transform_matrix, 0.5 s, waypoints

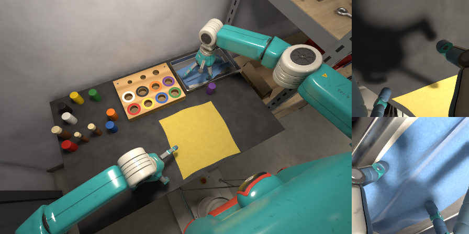R 628 -167 19, 2 -5 -100, 100 2 2, 71, tips 0 -45 123, 101 0 103, 0 40 123, -96 0 108. L 310 201 31, 5 -17 -98, 95 30 -1, 89, tips 0 52 123, 101 0 103, 0 -51 124, -98 0 107. Base. Camera 224 190 642, 35 -20 -91, -43 -90 4
right matrix: -0.015 1.000 0.018 0.628 0.998 0.016 -0.054 -0.167 -0.054 0.017 -0.998 0.019; gripper: 0.071; thumb: 0.000 -0.045 0.123; index: 0.101 0.000 0.103; middle: 0.000 0.040 0.123; ring: -0.096 0.000 0.108
left matrix: -0.298 0.953 0.047 0.310 0.938 0.302 -0.172 0.201 -0.178 -0.007 -0.984 0.031; gripper: 0.089; thumb: 0.000 0.052 0.123; index: 0.101 0.000 0.103; middle: 0.000 -0.051 0.124; ring: -0.098 0.000 0.107
base: 0.000 0.000 0.000

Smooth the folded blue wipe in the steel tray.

right matrix: -0.018 1.000 0.015 0.628 0.998 0.019 -0.055 -0.166 -0.056 0.014 -0.998 0.040; gripper: 0.074; thumb: 0.000 -0.046 0.123; index: 0.101 0.000 0.104; middle: 0.000 0.041 0.123; ring: -0.097 0.000 0.107
left matrix: -0.298 0.953 0.047 0.311 0.938 0.302 -0.172 0.201 -0.178 -0.007 -0.984 0.031; thumb: 0.000 0.051 0.123; ring: -0.098 0.000 0.106
